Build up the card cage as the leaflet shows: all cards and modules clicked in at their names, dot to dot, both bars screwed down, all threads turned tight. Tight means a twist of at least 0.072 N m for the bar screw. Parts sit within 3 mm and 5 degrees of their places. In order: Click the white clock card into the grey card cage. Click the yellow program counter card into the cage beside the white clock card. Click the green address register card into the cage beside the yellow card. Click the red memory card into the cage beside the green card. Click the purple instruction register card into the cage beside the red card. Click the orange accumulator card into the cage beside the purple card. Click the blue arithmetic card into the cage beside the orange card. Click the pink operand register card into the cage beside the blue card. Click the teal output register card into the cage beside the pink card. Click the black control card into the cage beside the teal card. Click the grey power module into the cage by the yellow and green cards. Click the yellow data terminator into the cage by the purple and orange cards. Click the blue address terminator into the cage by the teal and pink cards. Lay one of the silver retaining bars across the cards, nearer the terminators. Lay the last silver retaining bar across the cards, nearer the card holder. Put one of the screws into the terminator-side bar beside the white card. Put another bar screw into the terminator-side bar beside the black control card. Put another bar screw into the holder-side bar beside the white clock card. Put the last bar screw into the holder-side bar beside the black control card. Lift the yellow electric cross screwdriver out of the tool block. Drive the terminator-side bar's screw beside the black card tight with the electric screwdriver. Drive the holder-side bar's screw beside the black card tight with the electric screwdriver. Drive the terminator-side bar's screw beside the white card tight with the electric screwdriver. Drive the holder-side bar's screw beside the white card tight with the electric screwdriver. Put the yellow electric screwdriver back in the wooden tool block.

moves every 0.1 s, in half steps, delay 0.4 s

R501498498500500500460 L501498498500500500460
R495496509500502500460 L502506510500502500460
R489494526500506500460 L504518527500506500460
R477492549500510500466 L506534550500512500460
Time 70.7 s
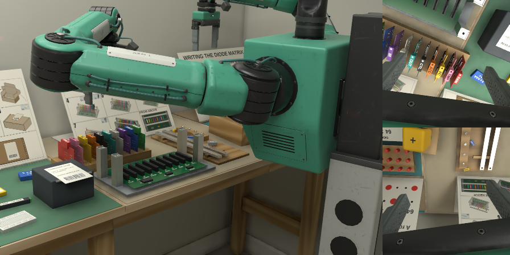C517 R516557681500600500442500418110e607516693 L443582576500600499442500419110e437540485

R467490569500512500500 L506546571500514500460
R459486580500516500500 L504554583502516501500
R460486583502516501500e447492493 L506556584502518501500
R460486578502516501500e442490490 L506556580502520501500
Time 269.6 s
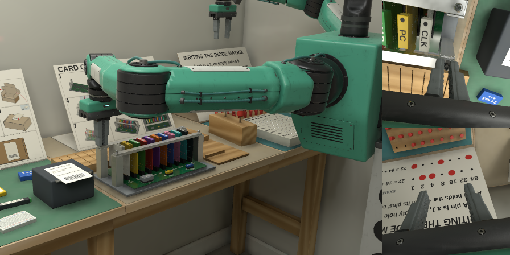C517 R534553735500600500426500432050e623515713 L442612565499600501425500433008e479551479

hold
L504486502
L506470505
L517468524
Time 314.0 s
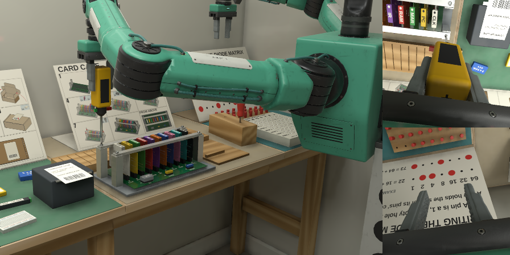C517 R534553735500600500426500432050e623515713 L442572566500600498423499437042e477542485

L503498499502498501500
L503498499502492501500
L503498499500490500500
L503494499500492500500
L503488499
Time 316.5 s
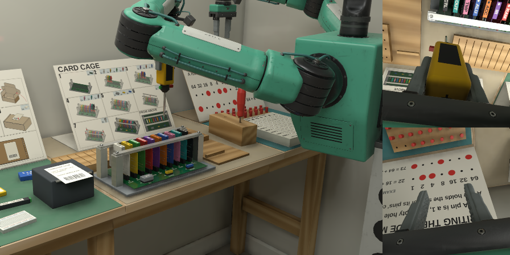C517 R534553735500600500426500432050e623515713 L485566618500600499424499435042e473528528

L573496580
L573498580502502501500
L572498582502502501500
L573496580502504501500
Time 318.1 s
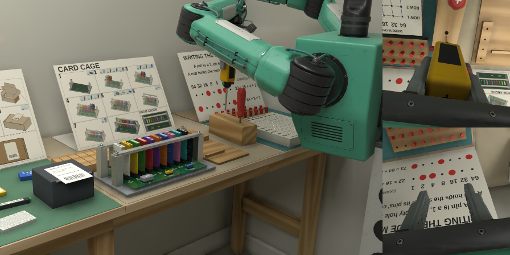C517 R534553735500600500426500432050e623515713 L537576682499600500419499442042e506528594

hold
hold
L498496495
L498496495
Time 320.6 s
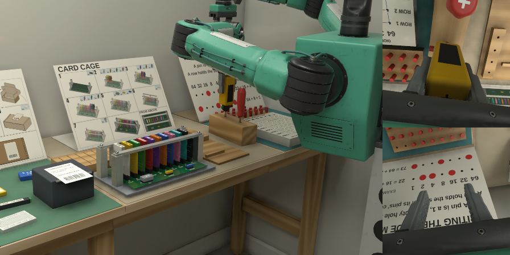C517 R534553735500600500426500432050e623515713 L537597681500600500419500442042e502539594

L502480496
L500460496
L500434496
L502416496
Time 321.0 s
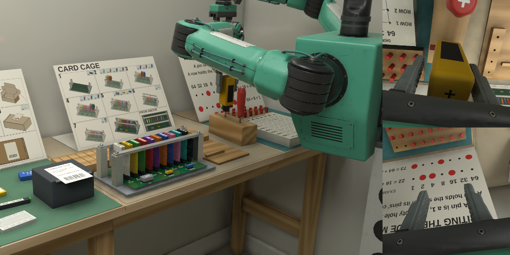C517 R534553735500600500426500432050e623515713 L537597681500600500419500442062e502539594

L506410492
L510416485
L520436465
L535458446
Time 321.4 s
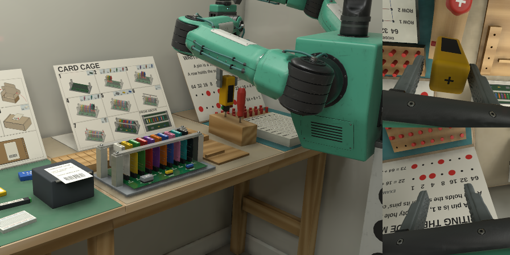C517 R534553735500600500426500432050e623515713 L537589681500600500419500442062e503535594

L545478431e480478469
L546490427
L537496440
L526496457
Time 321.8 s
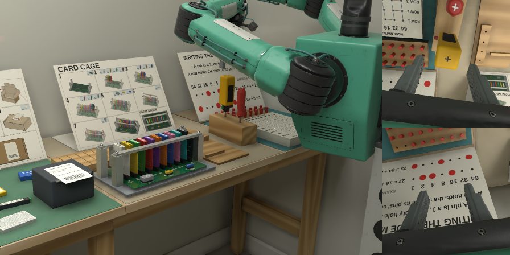C517 R534553735500600500426500432050e623515713 L540572676500600500419500442062e503525590

L514498478
hold
hold
hold
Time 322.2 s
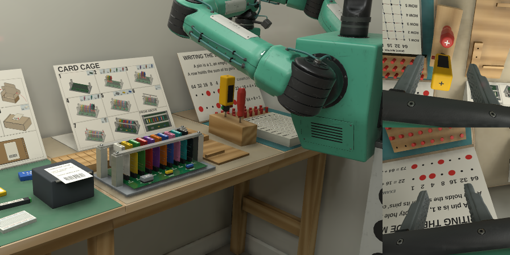C517 R534552735500600500426500432050e623515713 L548570665500600501419500442062e500522586

hold
hold
hold
hold
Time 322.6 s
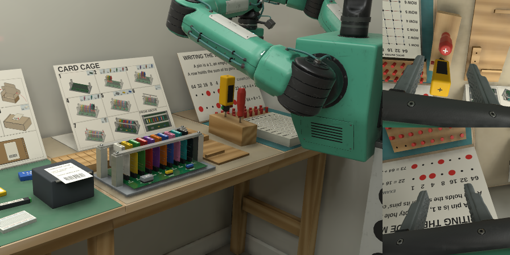C517 R534553735500600500426500432050e623515713 L550570662500600500419500442062e499522585

hold
hold
hold
hold
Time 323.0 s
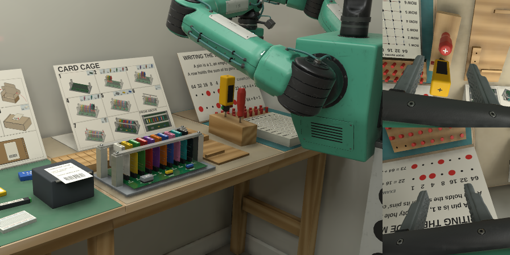C517 R534553735500600500426500432050e623515713 L550570662500600500419500442062e499522585

hold
hold
hold
hold
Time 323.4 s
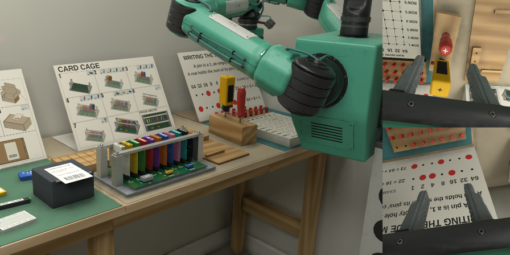C517 R534553735500600500426500432050e623515713 L550570662500600500419500442062e499522585

done
